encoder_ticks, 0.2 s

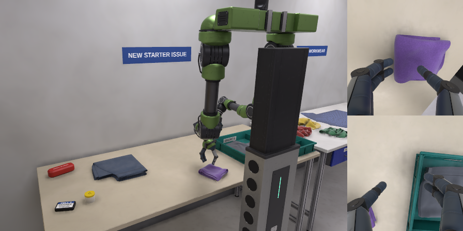R joints 8 13 80 39 -97 73, 561 -213 162, 14 0 -99, 18 -98 2, 79, tips 0 -49 146, 12 47 147, -12 47 147. L joints -29 1 79 30 -109 48, 335 14 74, -3 -1 -100, -96 -28 3, 50, tips 0 34 145, 12 -33 147, -12 -33 147. Torso joints 842. Base. Camera -831 976 815, 82 -49 -28, -51 -86 0
2135,2196,2955,2494,939,2876,79,0,-49,146,12,47,147,-12,47,147,1714,2061,2949,2393,804,2599,50,0,34,145,12,-33,147,-12,-33,147,842,0,0,2048

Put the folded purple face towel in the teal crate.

2135,2194,2958,2494,938,2876,79,0,-49,146,12,47,147,-12,47,147,1747,2099,2892,2395,789,2568,50,0,34,145,12,-33,147,-12,-33,147,842,0,0,2048
